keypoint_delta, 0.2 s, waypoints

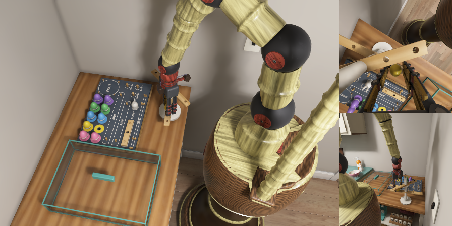R 3 1086 772, 0 100 0, 41 0 -91, 44. Base. Camera 1236, 1 83 56, 100 -1 0

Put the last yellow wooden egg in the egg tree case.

R499499499510501484494501521 B500500500
